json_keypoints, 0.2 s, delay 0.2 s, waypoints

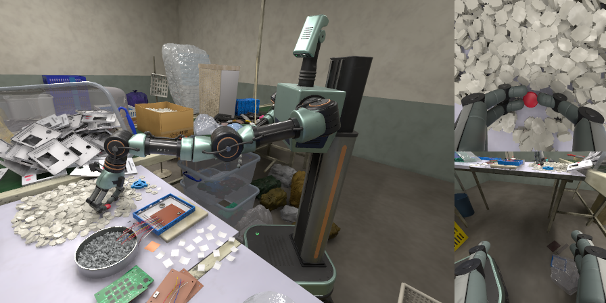R 348 -190 699, 51 73 -46, 84 -54 9, 126, tips 0 -75 146, 12 74 147, -12 74 147. L 773 309 746, 33 2 -94, -32 -94 -13, 15, tips 0 18 130, 12 -12 130, -12 -16 131. Camera 407 915 1194, -5 -93 -37, -100 3 5
{"right": {"points": [286.5, -277.0, 753.8, 286.8, -150.6, 692.4, 409.3, -229.3, 705.0], "thumb": [0.0, -74.9, 145.6], "index": [11.5, 73.6, 146.7], "middle": [-11.5, 73.6, 146.7]}, "left": {"points": [733.7, 306.2, 858.9, 767.7, 292.1, 743.3, 779.0, 325.3, 748.0], "thumb": [0.0, 18.4, 129.7], "index": [11.5, -12.1, 130.1], "middle": [-11.5, -16.0, 131.2]}}

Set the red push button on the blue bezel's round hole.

{"right": {"points": [286.0, -276.8, 754.4, 286.4, -150.5, 693.0, 408.8, -229.1, 705.7]}, "left": {"points": [733.0, 306.1, 866.6, 770.0, 298.9, 752.2, 776.7, 318.5, 755.1], "thumb": [0.0, 16.3, 129.0], "index": [11.5, -11.9, 130.1], "middle": [-11.5, -12.3, 128.9]}}
